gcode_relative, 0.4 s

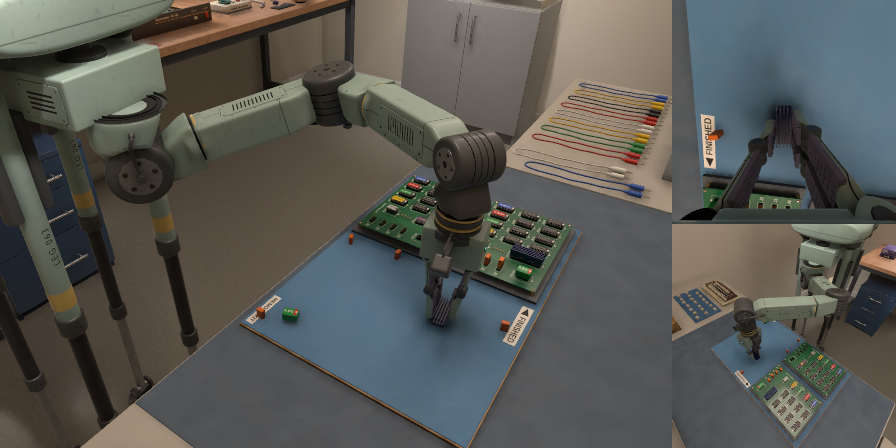R 778 21 37, 0 0 -100, -100 0 0, 18. Base. Camera 877 -584 585, -35 75 -56, 90 43 1

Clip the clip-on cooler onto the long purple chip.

G91 G1 X-17.8 Y41.8 Z27.2 A0.1 B-0.1 C16.6 S0.0
